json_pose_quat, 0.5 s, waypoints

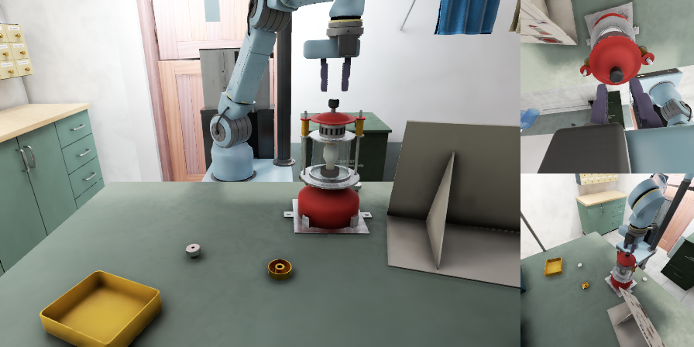R 479 299 304, 1 1 -100, 1 -100 -1, 29. Base. Camera 1184 180 405, -92 -7 -39, -6 100 -3
{"arm": {"position": [0.479, 0.299, 0.304], "rotation": [0.005, -1.000, -0.004, -0.003], "gripper": 0.029}, "base": [0.000, 0.000, 0.000]}

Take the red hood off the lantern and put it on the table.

{"arm": {"position": [0.480, 0.295, 0.270]}}
